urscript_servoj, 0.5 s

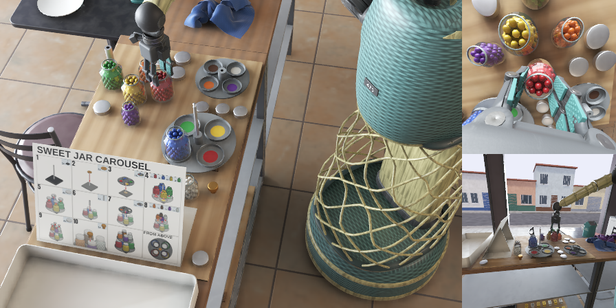R joints 146 57 15 111 -71 -59 -78, 648 -478 931, 1 0 -100, -95 -31 -1, 49. Torso joints 628. Base. Camera 1120 879 2388, -28 -53 -80, -87 50 -3
servoj([2.5433, 0.9995, 0.2545, 1.9298, -1.2326, -1.0358, -1.3699])
rq_move(142)
set_torso([0.628])
set_base([0.000, 0.000, 0.0000])

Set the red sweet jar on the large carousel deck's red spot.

servoj([2.7169, 0.9744, 0.2821, 1.9363, -1.1168, -1.2007, -1.3897])
rq_move(177)
